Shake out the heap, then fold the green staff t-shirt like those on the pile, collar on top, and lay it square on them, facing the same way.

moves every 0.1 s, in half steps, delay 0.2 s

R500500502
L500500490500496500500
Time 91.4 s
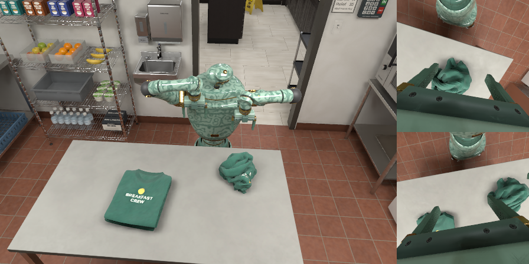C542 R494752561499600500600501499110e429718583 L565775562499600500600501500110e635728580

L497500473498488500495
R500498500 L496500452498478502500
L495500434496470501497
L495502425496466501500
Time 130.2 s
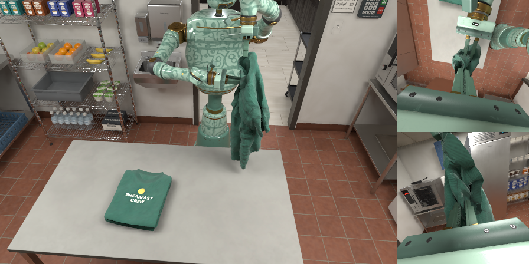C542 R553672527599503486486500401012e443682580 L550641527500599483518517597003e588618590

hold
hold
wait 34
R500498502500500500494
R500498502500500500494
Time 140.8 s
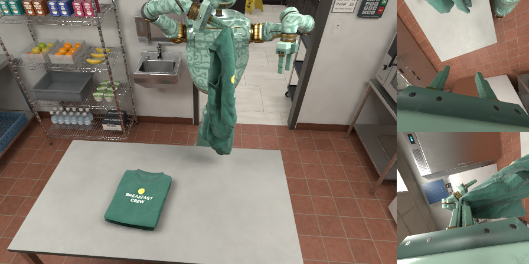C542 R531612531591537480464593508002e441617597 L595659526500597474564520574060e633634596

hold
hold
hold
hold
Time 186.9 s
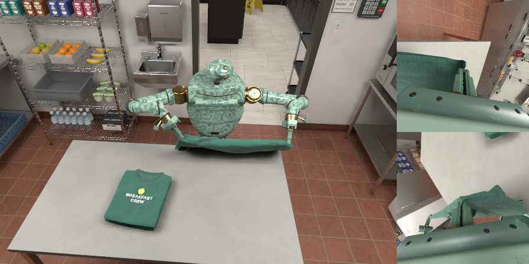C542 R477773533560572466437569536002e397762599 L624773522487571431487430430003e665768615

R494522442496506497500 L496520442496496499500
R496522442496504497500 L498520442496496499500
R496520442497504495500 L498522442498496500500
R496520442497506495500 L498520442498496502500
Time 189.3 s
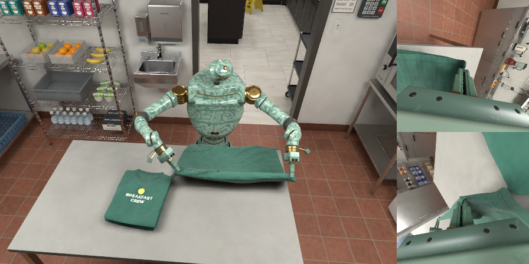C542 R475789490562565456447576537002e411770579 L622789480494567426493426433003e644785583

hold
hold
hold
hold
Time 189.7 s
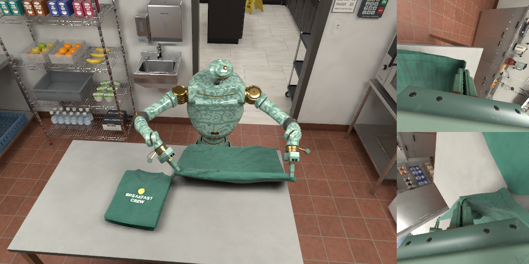C542 R475789490562565456447576537002e411770579 L622789480494567426493426433003e644785583

hold
B501500500
B504501500
B508501500
B512501500
B515502500
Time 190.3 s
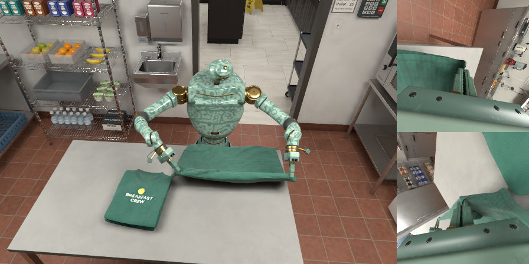C542 R475788490562564456447576537002e411770579 L622789480494567426493426433003e645785582

B518502500
B519502500
B520503500
L500498500 B520503500
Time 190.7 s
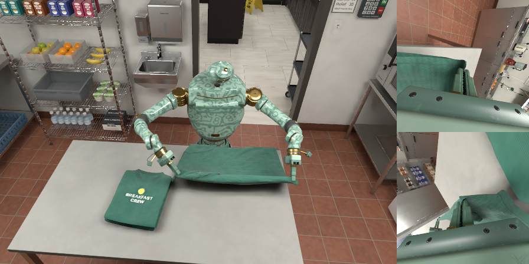C542 R476789483562565456447576537002e412770571 L623789473494567426494426433003e645785574

B519502500
B516502500
B513502499
B510501499
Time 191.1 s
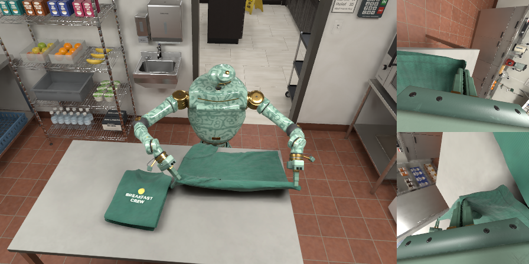C542 R477789474562565456447576537002e413770563 L624789464494567426494426433003e646785566

B507501500
hold
hold
hold
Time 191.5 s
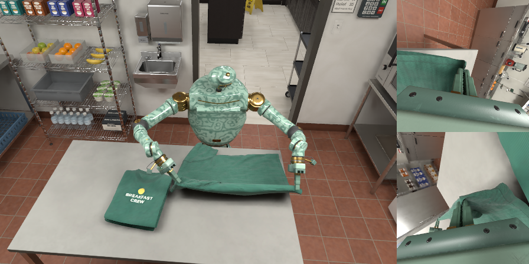C542 R477789471562565456447576537002e414770560 L624789460494567426493426433003e647785563

hold
hold
hold
hold
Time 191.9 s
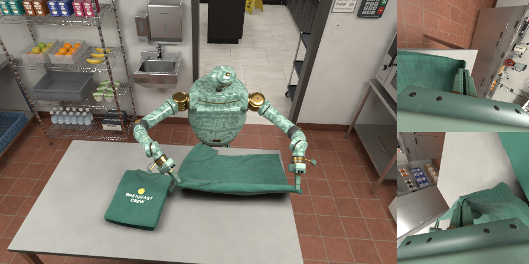C542 R477789471562564456447576537002e414770560 L624789461494567426493426433003e647785563

hold
L499498494498500500500
L497496485
L495496476496500501500
L496494471494500501500
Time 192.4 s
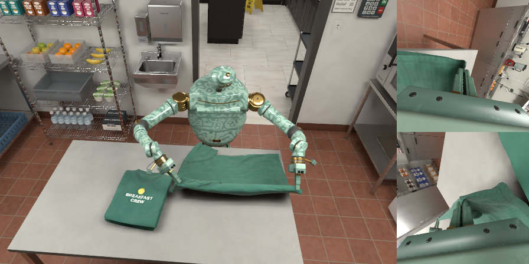C542 R477789471562565456447576537002e414770560 L624789459494567426493425434003e646785562

L495494466492500500500
L497494467494500501500
L496494473494500501500
L498494481
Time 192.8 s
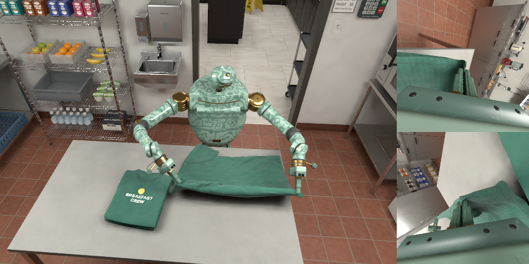C542 R477789471562565456447576537002e414770560 L623788453493563423494423437003e642785558

hold
hold
L500498502498500502500
hold
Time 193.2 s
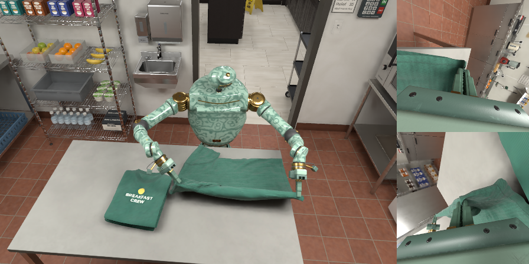C542 R477789471562565456447576537002e414770560 L622788449493562422494422438003e640785556

hold
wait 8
R499504496 L500504500
R500512492502500502500 L500508500
R499520485504502503500 L500516502502500500500
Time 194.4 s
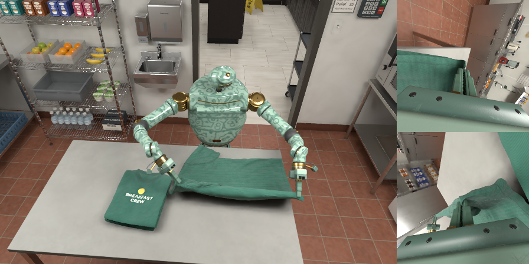C542 R477789471562564456447576537002e414770560 L622788449492561421494421439003e640785556

R500524482 L500520502
R498528479501504504500 L502522502
R498528479503504505500 L502520502502500498500
R498528479503504505500 L501522504
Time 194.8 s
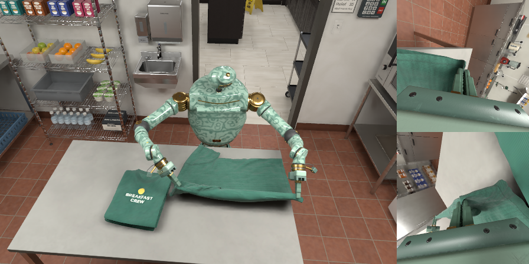C542 R477793468561566456447575539002e416771558 L622791449492562422494422438003e640786557

R498528479503502505500 L499524504
R498530481503502505500 L499526504502500500500
R497530483503504505500 L501524504
R497532485505504507500 L500528510504498501500
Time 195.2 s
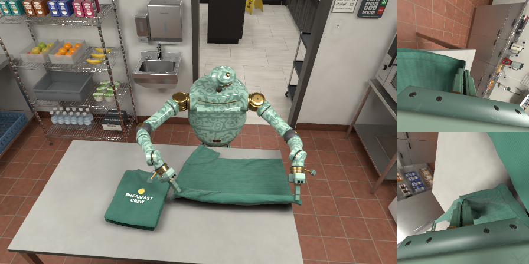C542 R476800462558569457445572542002e421773554 L622797450493563423494422437003e640789558

R499530485505502507500 L501528515504498499500
R498526489505500507500 L502524521504498499500
R497524493505500507500 L500522529506500499500
R497518493505500507500 L499518535
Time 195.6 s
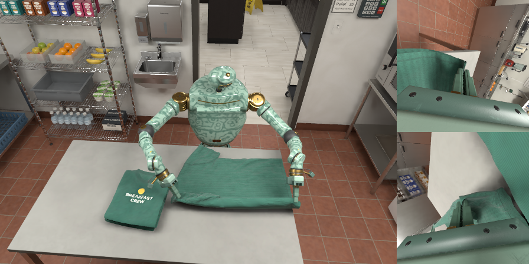C542 R476806459554573458442568545002e424773551 L622802451493565424494424435003e641791560

R499516496505500505500 L501516535504498501500
R500516498505500505500 L501516533506498501500
R498516500505498507500 L501518533506500499500
R500516502 L499522533504500499500
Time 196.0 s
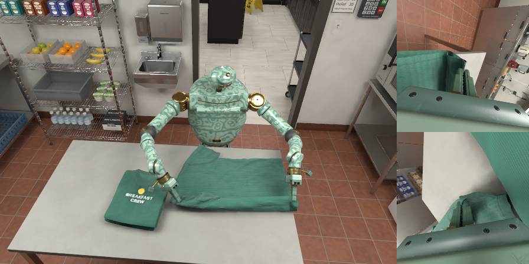C542 R476811458551577461439564547002e427773549 L623806458494567426495426433003e645793564

R499516506503498505500 L500522531504498499500
R498518510505498505500 L500522531
R500516510505498505500 L500520531504500501500
R501514515503498505500 L500524531506500501500
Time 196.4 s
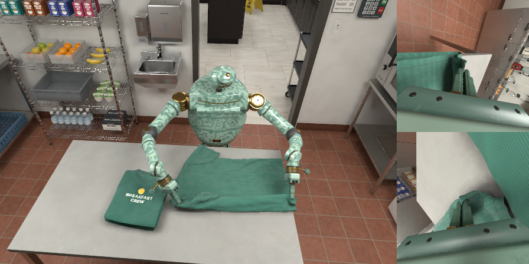C542 R475815458548580464436560548002e429773548 L622812465495570429495429430003e649794570

R501514516503498507500 L500522529
R498514520505498507500 L498522528504498499500
R501512523 L500524529504498499500
R502510519504498503500 L499520524504500499500
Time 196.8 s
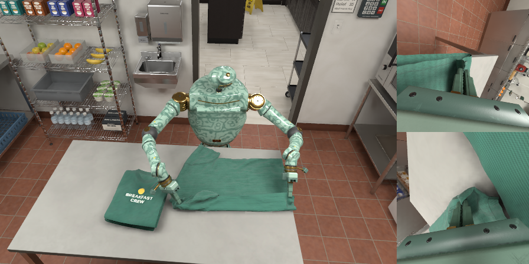C542 R476819461545583467433556548002e428774548 L622817471495572431495431428003e651795575

R501508515 L498514518504500501500
R500502508502500502500 L500506510
hold
R500498502
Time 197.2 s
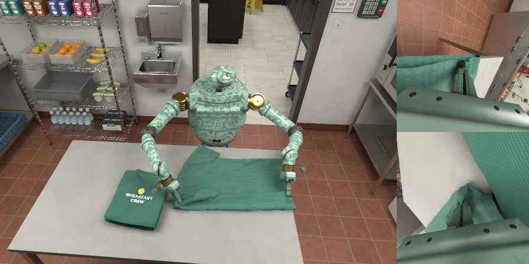C542 R476821464544584469431554549002e426774550 L622821475496574433496433426003e653795577

hold
L500498500
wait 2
R499500494 L500500498
R497502487 L499502494
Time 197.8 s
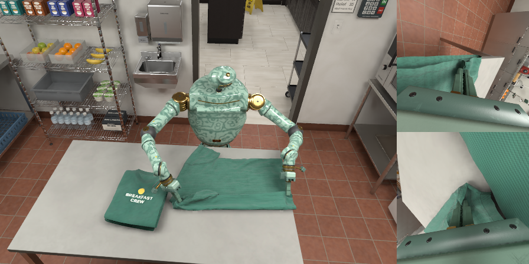C542 R476821465543585469431553549002e426774550 L622821476496574433496433426003e653795577

R497502483 L500504492
R497502483500500500522 L500504492500500500521
R498500489 L499502496
hold
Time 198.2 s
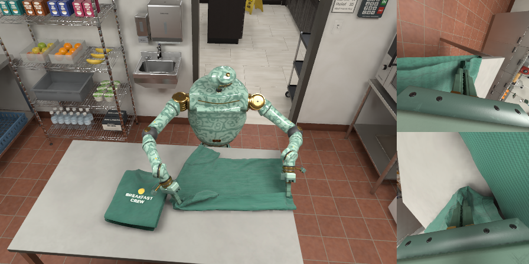C542 R475821461544585470431553549010e430774547 L622821474496574433496433426005e652796576

hold
hold
hold
hold
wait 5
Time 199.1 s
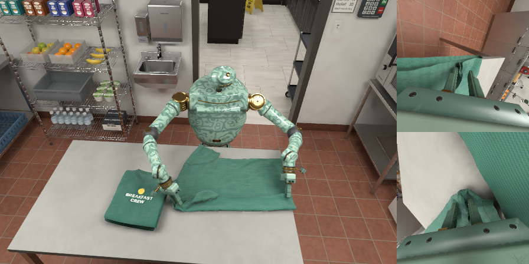C542 R475821461543585470431553549024e430774547 L622822474496574433496433426024e651796576

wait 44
R493488503 L500490508
R484474507 L501480516
R475458513 L500466529
R474450519 L502456537500500500503
R481448523502502502500 L503452546502498502500
R491452525505506505507 L504454548505494505504
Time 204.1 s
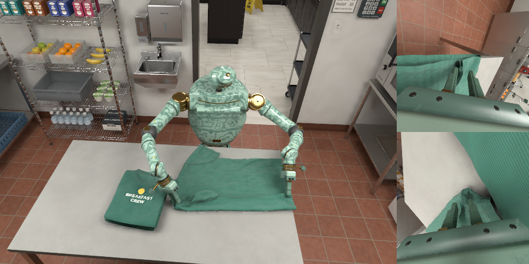C542 R471815462543585469431553549024e426770549 L622817478496574433496433426026e655792579

R503456527509514508500 L504458550509490508500
R513458527510518510513 L504458550512486509506
R525460528512518511500 L505458552512484511500
R537464528512518511504 L506460550512484511504
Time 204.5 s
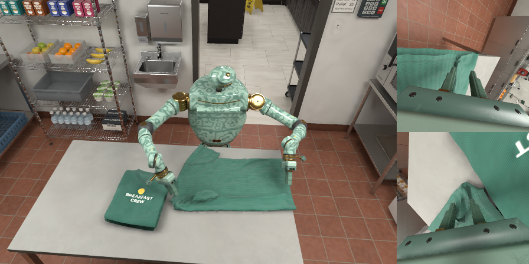C542 R470806467537588470433548556037e423764551 L623807488497577436502436423037e660785583

R547468528512518511500 L507466546512484511500
R552474527512516511504 L506470542512486509504
R554478526510514510500 L504474540511488508500
R556482524509514508503 L503478535509488508503
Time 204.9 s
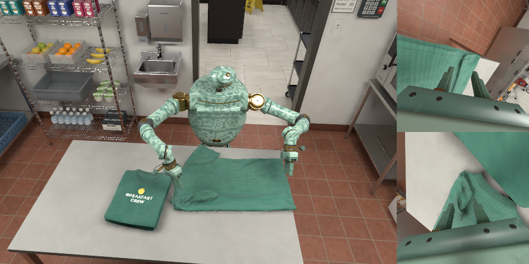C542 R477799473528592473437539567041e425759549 L624800497498581442515443420041e663779586

R559486522509512508500 L503480533509490508500
R559490520507510506500 L502482529509492508500
R550492516505508505500 L501488523507492506500
R534494511504506503500 L503492517
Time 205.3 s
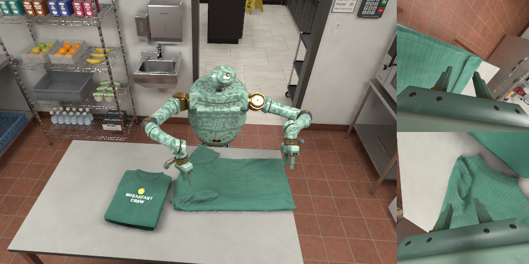C542 R490795478518596477443529577048e434754544 L625795505497585448526450417048e665773590

R517496506 L500494508502498502500
R505500503
R500500502500500500500
hold
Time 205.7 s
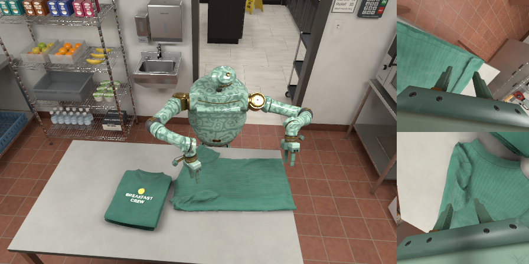C542 R497794480515596478445526579048e437753543 L625794508497586450530453417048e666772591

R500500502502500502497
R507510506504496503497
R514524509509492506494
R522540513514490511500
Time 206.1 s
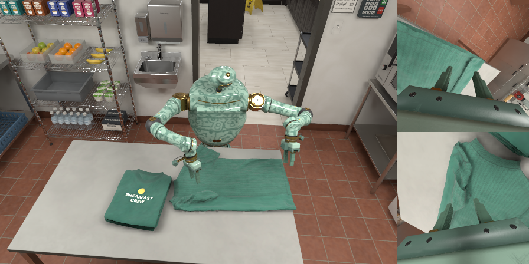C542 R497795480514597479445525579045e438753542 L625793508497586450530453417048e666772591

R527552518517486516492
R523560519519484516500
R515564515519484516500
R508564512514488511500
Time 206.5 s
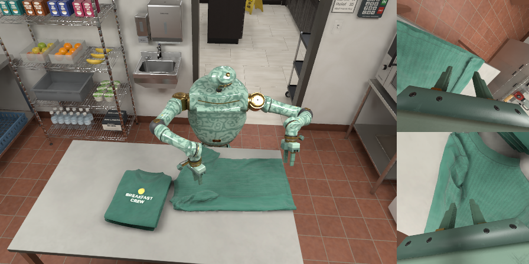C542 R502804483507599491436511576031e447754539 L625794508497586450530453417048e666772591

R502564509507494506500
R499552506
R499538504
R500518500500500500500
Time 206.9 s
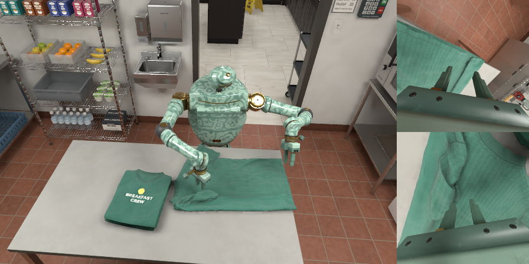C542 R503816485500600500430500572031e452759537 L625794508497586450530453417048e666772591

hold
hold
R500498502
hold
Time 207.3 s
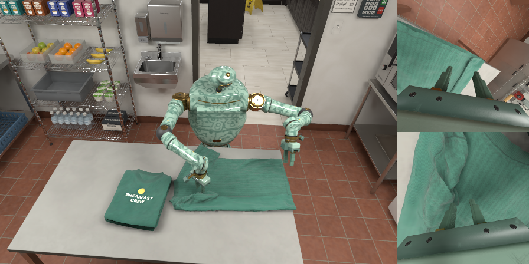C542 R503822485500600500430500572031e452762537 L625794508497586450530453417048e666772591

hold
R498502500
R498506498
R499508496
R499508496
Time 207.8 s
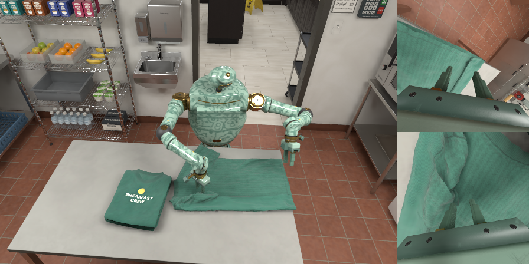C542 R503822485500600500430500572031e452762537 L625794508497586450530453417048e666772591

R499506496
R499506496
R501506496
R501506496
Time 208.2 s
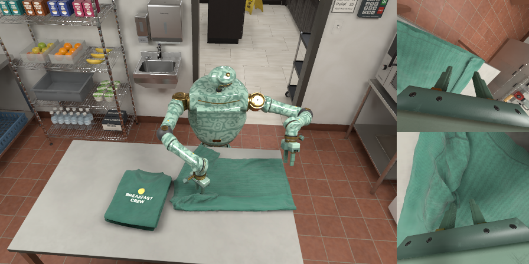C542 R502824484500600500430500572031e453763537 L625794508497586450530453417048e666772591

R500506498
R500506500
R500504502
hold
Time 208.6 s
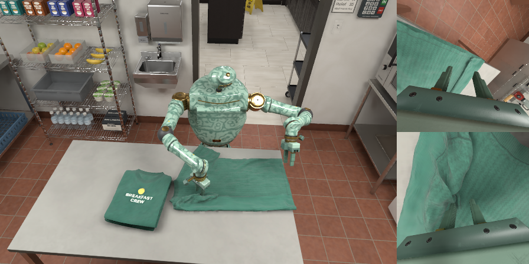C542 R503826483500600500430500572031e454764537 L625794508497586450530453417048e666772591

hold
hold
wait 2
R500500500500500500495
hold
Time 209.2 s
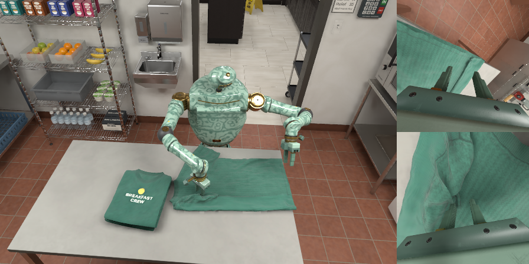C542 R503826483500600500430500572031e453764537 L625794508497586450530453417048e666772591

hold
R500500500500500500495
hold
hold
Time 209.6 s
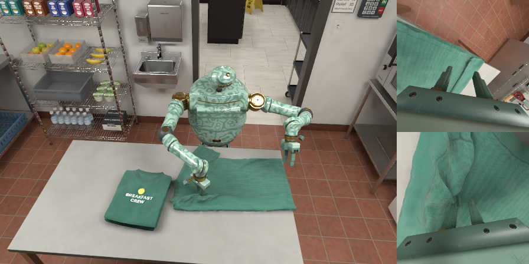C542 R503826483500600500430500572021e454764537 L625794508497586450530453417048e666772591

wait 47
R500500500500500500493
hold
hold
R500500500
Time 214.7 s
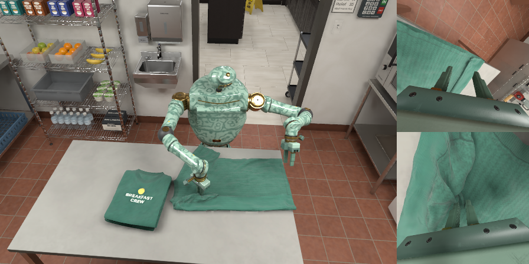C542 R503826483500600500430500572014e454764537 L625794508497586450530453417048e666772591

R500500500500500500496
hold
R502500500500500500496
hold
R500500500500500500503
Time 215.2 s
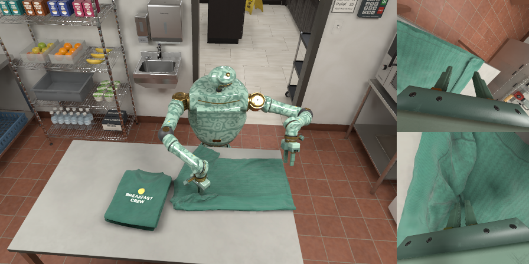C542 R503826483500600500430500572004e454764537 L625794508497586450530453417048e666772591

R500500500500500500495
hold
R502500498
hold
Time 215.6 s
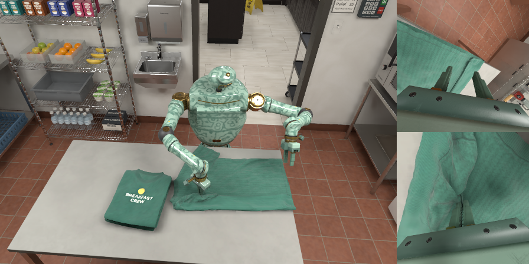C542 R503826483500600500430500572002e454764537 L625794508497586450530453417048e666772591

hold
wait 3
R499496504
R498492508
R498488512
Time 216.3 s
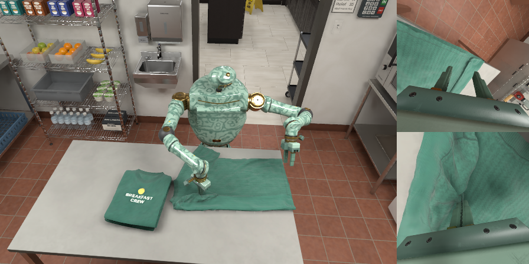C542 R503826482500600500430500572002e455764536 L625794508497586450530453417048e666772591

R495486513
R495484515
R497486516
R498488512
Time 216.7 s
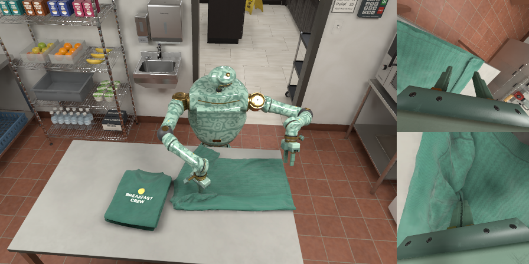C542 R503824484500600500430500572002e453763537 L625794508497586450530453417048e666772591

R498490508
hold
hold
R500498502
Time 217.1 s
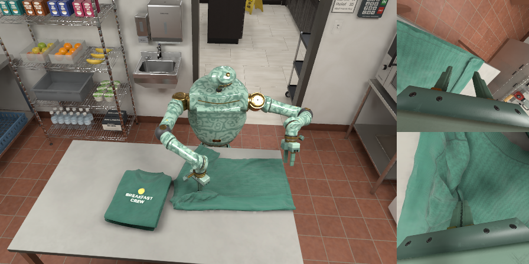C542 R502822487500600500430500572002e450761537 L625794508497586450530453417048e666772591

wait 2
R500492500
R500482498500502500500
R503470496
R503464496500504500500
